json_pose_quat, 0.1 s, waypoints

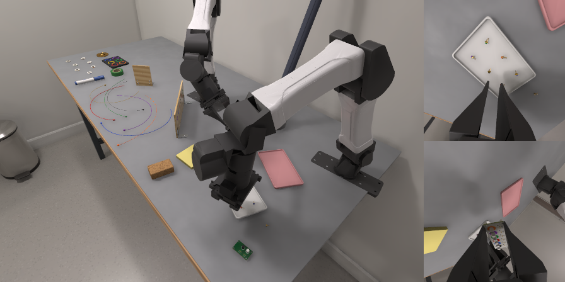R 221 -47 102, -5 72 -69, -71 47 53, 29. L 375 131 50, 0 -4 -100, -18 98 -4, 18. Camera 697 325 533, -55 -51 -65, -69 73 1
{"right": {"position": [0.221, -0.047, 0.102], "rotation": [0.127, -0.361, 0.847, 0.369], "gripper": 0.029}, "left": {"position": [0.375, 0.131, 0.050], "rotation": [0.001, 0.089, -0.996, 0.018], "gripper": 0.018}}

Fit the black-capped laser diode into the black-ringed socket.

{"right": {"position": [0.221, -0.047, 0.101], "rotation": [0.129, -0.366, 0.846, 0.365], "gripper": 0.019}, "left": {"position": [0.376, 0.127, 0.044], "rotation": [0.003, 0.087, -0.996, 0.020], "gripper": 0.015}}
